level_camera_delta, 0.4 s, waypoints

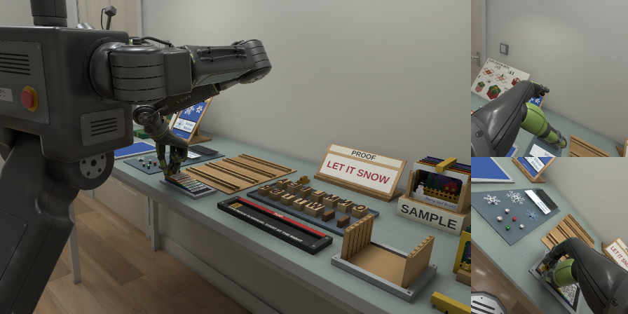R -185 366 1034, 0 100 -1, 52 0 85, 10, tips 15 34 125, 24 59 126, 7 59 126, -10 40 66, -21 39 59. L -262 55 1263, 86 51 8, -6 26 -96, 96, tips 15 12 123, 21 -106 124, 4 -106 125, -13 -107 122, -28 -104 102. Base. Camera 1229, 1 30 96, 100 -4 0

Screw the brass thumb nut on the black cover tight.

R499501500500533500490t501513496i499495498m499496497r500501495l501501497 L500500500500500500500
